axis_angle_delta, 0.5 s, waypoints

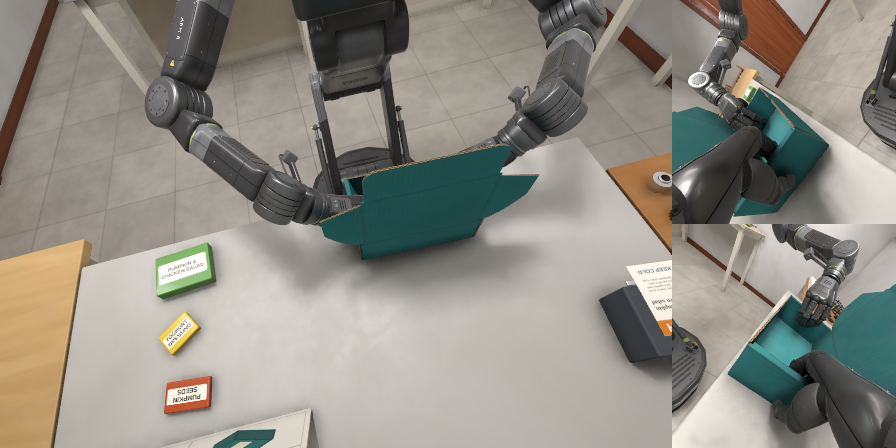R 453 -111 824, -1 9 -100, 1 100 9, 20, tips 16 34 123, 21 68 125, 4 69 125, -12 69 121, -27 67 109. L 439 117 842, 24 -10 -97, 20 98 -5, 3, tips 15 -37 124, 19 -57 125, 4 -54 125, -12 -52 122, -27 -52 109. Base. Camera 797 -138 1467, -49 -2 -87, 18 98 -12

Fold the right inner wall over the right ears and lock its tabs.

right position: 0.0 -0.1 0.0; rotation: 0.01 -0.05 -1.00 0.1; gripper: 0.0; thumb: 0.2 2.2 -0.8; index: -0.1 -1.5 -0.4; middle: 0.1 -0.8 -0.3; ring: 0.0 -0.3 0.0; little: 0.0 -0.1 -0.1
left position: 0.0 0.1 0.0; rotation: -0.23 0.01 0.97 0.1; gripper: 0.0; thumb: 0.0 -2.8 -1.3; index: 0.1 1.7 -0.7; middle: 0.1 1.0 -0.5; ring: 0.1 0.4 -0.2; little: 0.0 0.0 0.0
base: 0.0 0.0 0.0
